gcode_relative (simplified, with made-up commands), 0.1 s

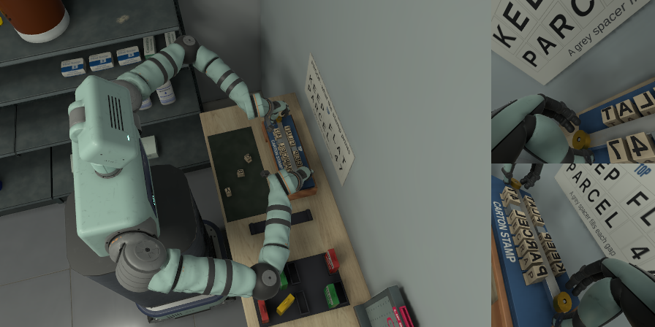R 541 -4 88, 7 3 -100, 88 47 7, 34, tips 12 16 105, 20 63 105, 5 63 105. L 544 259 90, 6 4 -100, -89 -46 -7, 35, tips 13 -16 105, 20 -63 105, 5 -63 105. Base. Camera 277 -512 1321, 7 45 -89, 97 -24 -4

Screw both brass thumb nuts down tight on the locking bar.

T1 G91 G1 X-0.4 Y0.4 Z-0.3 A0.0 B0.0 C0.0 S32.8
T1 M100 (thumb) 0.2 2.2 -0.1
T1 M100 (index) 0.0 -1.9 0.5
T1 M100 (middle) 0.0 -2.5 0.0
T2 G91 G1 X0.0 Y0.9 Z-0.9 A0.0 B0.0 C0.0 S33.1
T2 M100 (thumb) 0.0 -2.9 0.0
T2 M100 (index) 0.1 2.9 0.0
T2 M100 (middle) -0.1 2.8 0.1
